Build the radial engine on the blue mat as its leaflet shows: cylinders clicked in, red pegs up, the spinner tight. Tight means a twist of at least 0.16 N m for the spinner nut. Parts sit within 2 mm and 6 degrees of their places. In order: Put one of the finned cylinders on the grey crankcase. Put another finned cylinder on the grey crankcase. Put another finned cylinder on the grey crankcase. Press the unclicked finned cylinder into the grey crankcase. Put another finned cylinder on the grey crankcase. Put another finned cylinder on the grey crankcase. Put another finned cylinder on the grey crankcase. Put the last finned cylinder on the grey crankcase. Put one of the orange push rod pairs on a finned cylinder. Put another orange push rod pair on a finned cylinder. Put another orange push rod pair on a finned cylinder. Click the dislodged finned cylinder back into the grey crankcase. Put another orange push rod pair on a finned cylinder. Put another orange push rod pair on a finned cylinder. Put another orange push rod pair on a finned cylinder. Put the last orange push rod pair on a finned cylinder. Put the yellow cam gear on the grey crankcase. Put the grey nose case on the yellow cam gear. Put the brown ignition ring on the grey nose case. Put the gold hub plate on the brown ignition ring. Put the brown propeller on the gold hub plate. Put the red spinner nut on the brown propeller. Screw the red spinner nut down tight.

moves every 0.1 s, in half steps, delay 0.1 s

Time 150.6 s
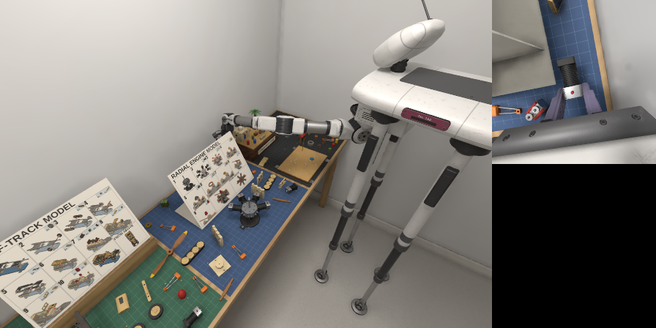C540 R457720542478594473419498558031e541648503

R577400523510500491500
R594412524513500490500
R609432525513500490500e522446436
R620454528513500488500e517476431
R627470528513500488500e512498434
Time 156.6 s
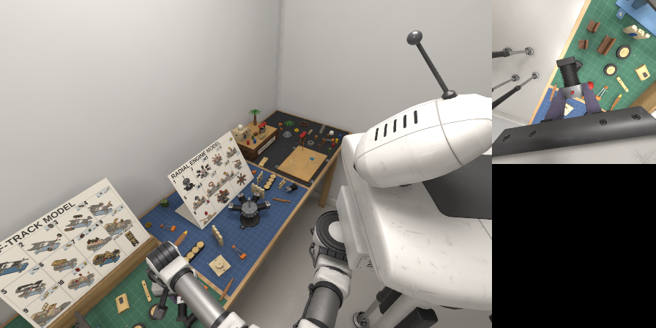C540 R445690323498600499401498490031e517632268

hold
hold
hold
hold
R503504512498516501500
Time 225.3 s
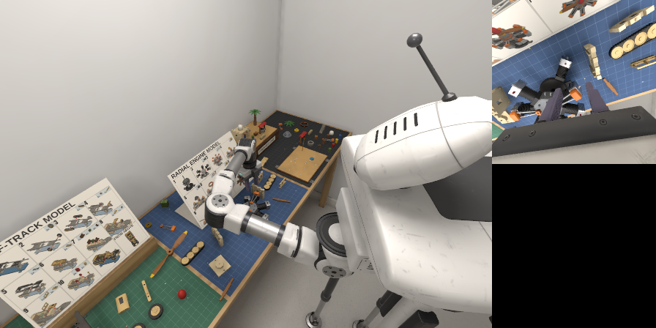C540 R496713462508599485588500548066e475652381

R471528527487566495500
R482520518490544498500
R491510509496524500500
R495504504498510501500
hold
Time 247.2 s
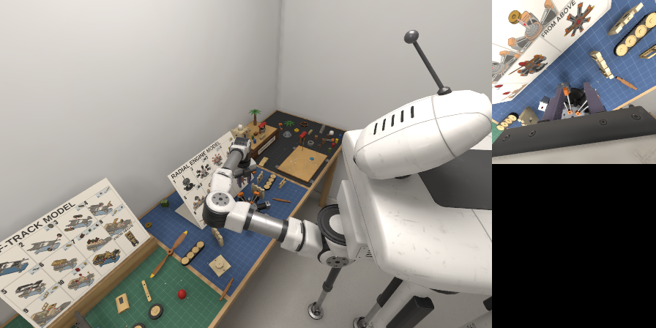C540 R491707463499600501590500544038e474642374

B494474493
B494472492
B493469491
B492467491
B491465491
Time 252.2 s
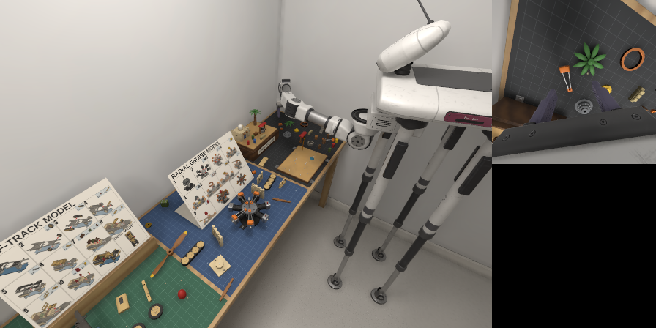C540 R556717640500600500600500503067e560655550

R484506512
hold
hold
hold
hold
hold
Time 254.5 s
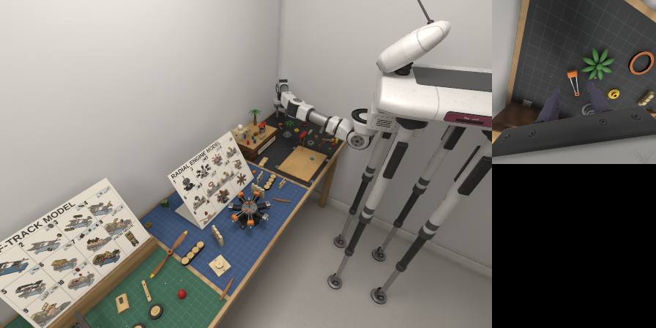C540 R554718642500600501600500503042e561656551

R500500500500500500494
hold
hold
hold
R499500496508502500500
R498500486523502501500
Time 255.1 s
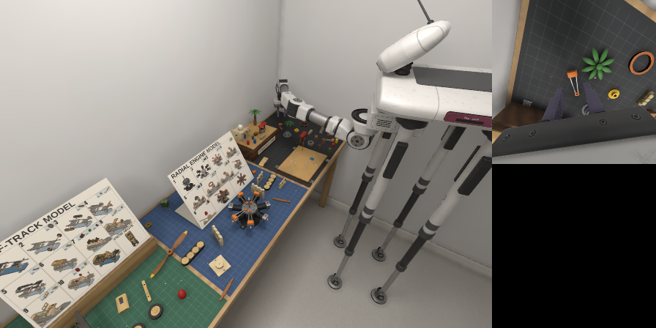C540 R554718642500600501600500502036e559656549

R496506474537500502500
R497516470552502501500
R500534482547502501500
R501554504
R503562521506500497500
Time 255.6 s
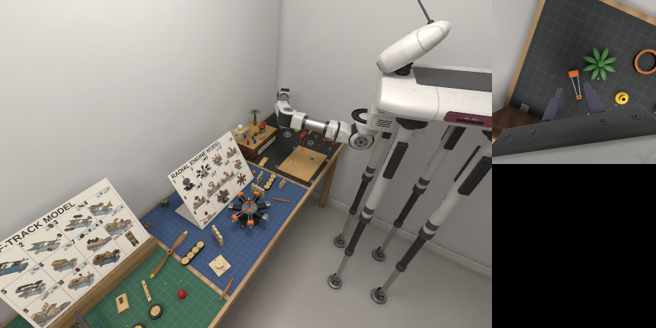C540 R553724636498594535600502501036e545661527

R502554523501500499500
R499540514
R499528511
R498520507
hold
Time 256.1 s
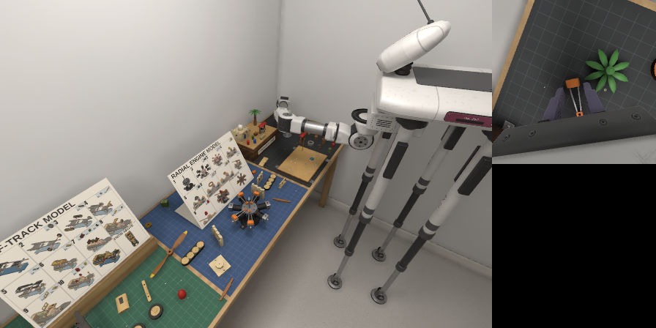C540 R554735641499593536600501501036e547667531

hold
hold
R500500500
R500500500500500500494
hold
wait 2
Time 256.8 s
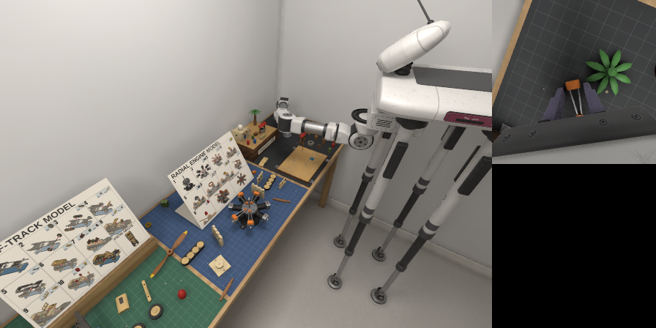C540 R554736641499593536600501501035e547667531

R500500500500500500494
hold
R500500500500500500494
hold
R500498500
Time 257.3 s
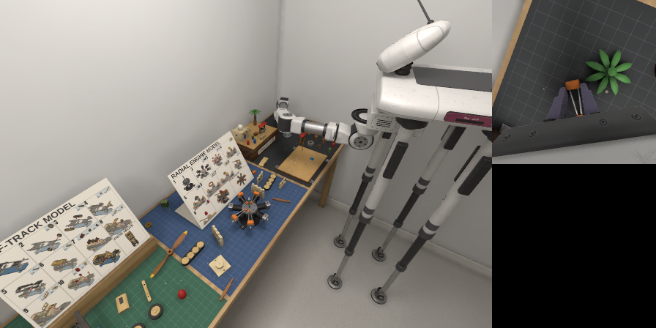C540 R554736641499593536600501501025e547667531

R500482494
R499458484
R499424472
R498402459
R494402436500506500500
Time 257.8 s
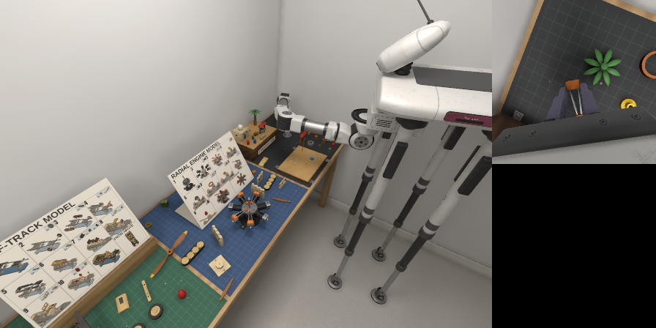C540 R553721635498593536600501501025e544658524

R486420413500512500500
R479452393499520499500
R475480383499524499500
R473494377500526500500
R474496375500526500500
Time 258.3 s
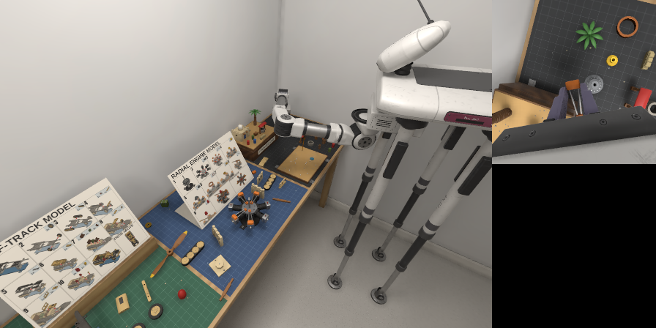C540 R548710607504593536599502483025e539653495

R473496374499526499500
R473498374499524499500
R474498375500524500500
R474498375500526500500
R473496374500526500500e535524396
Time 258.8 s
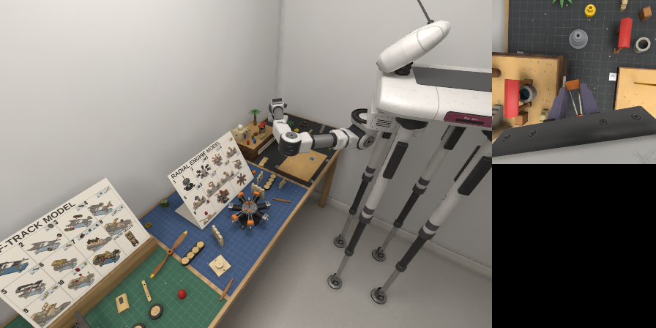C540 R541709569512593534591503459025e543656463

R473496374499526499500
R473498374499526499500
R473498374500526500500
R473498374500526500500
R473498374499526501500
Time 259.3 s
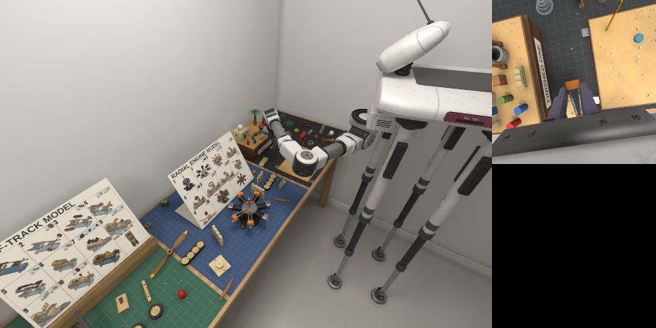C540 R534708539519593530581503441025e556662437

R473498374499524501500
R473498374500524500500
R473498374499526499500
R472498372499526499500
R472498372500526500500
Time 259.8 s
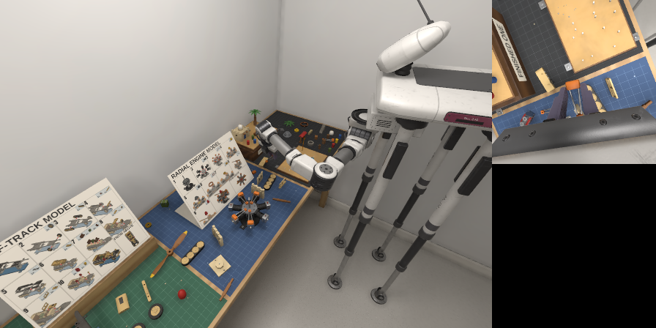C540 R527707505525594524565502424025e571664422

R473498374499524501500e540494467
R471498375499524501500e540464472
R471498375500526500500e532448479
R471498375500526500500e529448485
R471498375499524501500e520446493
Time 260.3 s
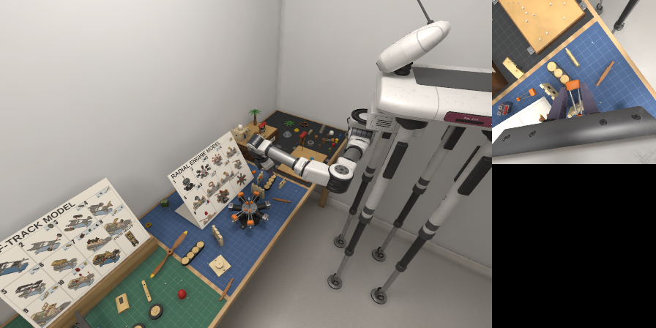C540 R520706470529594518545503411025e581655415

R473500374499524501500e514452498
R474498378500524500500e510456502
R477508394500522500500e498480504
R479520417499516501500
R488528454499510501500
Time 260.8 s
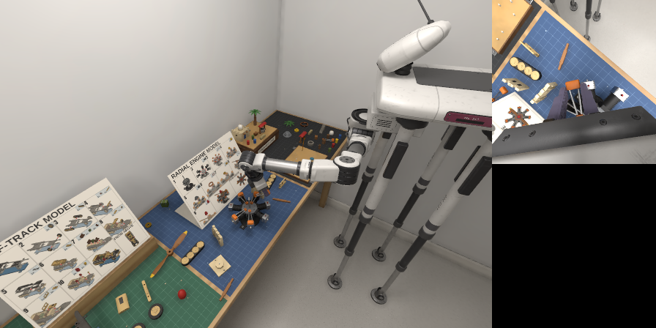C540 R513707440532594512527503404025e583648415

R495528486
R499518501
R500508503
hold
hold
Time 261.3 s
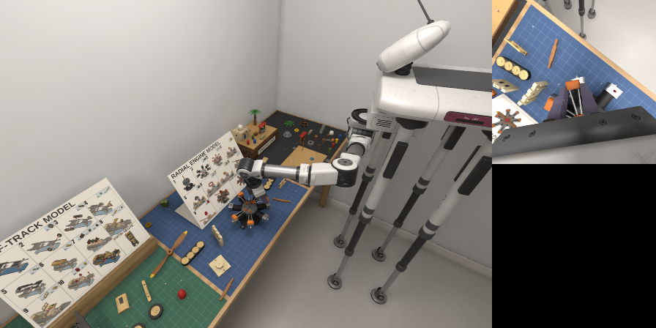C540 R513711438532594510525502403025e582650415

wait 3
R503506495497500500500
R505510488494500500500
R505508490
R502506496
R500504500
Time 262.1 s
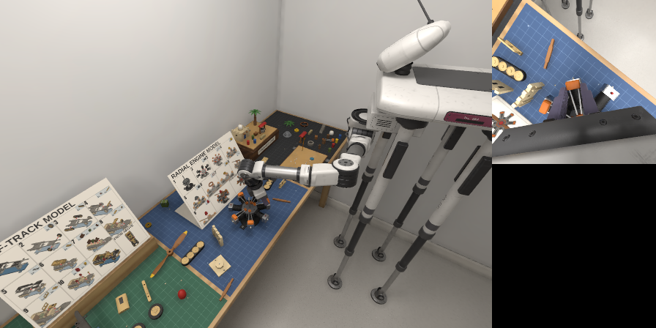C540 R514713436532594508525500403025e583651415

hold
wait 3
R501502499
hold
R500504500
R500502500
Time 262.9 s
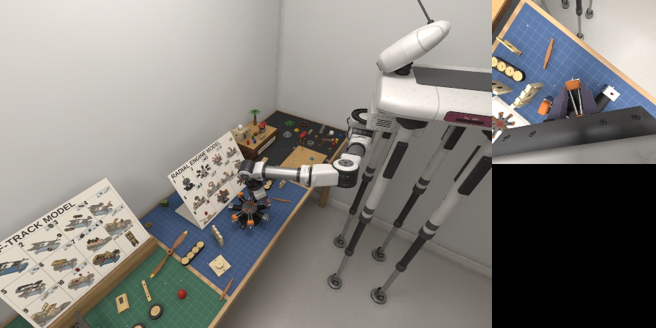C540 R514713436532594508525500403025e583651415

hold
hold
R500502500
R500504500
R500504500
R500504500
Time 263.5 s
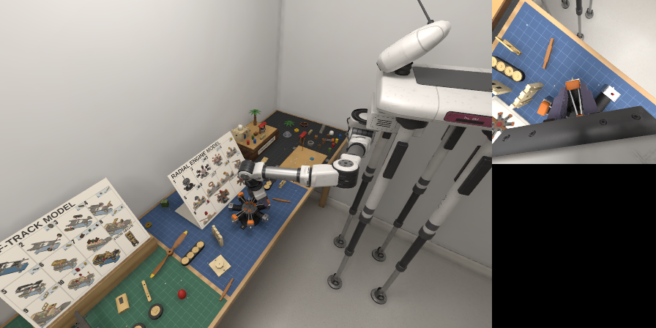C540 R514714436532594508525500403025e583651415

hold
hold
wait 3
R500500500500498500512
hold
R500500500500500500500
